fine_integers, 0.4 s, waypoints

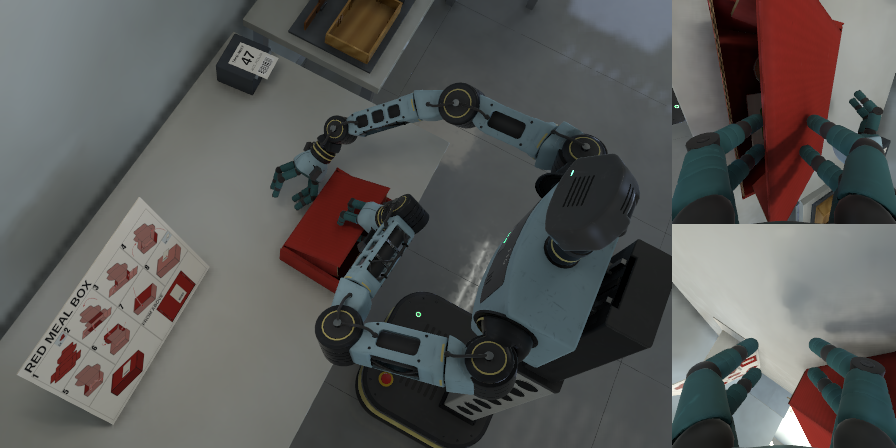R 619 -30 55, 25 71 -66, -82 -21 -53, 52, tips 19 -34 131, 19 34 131, -19 35 131, -19 -34 131. L 428 -16 132, 46 -2 -89, 89 -4 46, 43, tips 19 31 129, 19 -28 129, -19 -28 129, -19 25 128. Base. Camera 327 604 1594, 9 -38 -92, -87 -47 11
61879,-3017,5521,-19499,12186,2319,5173,1854,-3422,13141,1857,3371,13072,-1857,3496,13112,-1857,-3389,13114,42756,-1602,13196,19924,19035,4633,4285,1888,3089,12879,1857,-2816,12942,-1857,-2833,12945,-1857,2532,12796,0,0,0

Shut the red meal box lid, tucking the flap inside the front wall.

61608,-2936,5321,-19500,12236,2279,5181,1854,-3481,13110,1857,3362,13128,-1857,3668,13034,-1857,-3404,13117,42932,-1507,13396,19606,18832,5060,2847,1887,2592,12600,1857,-1760,12529,-1857,-1771,12540,-1857,1850,12462,51,4,0
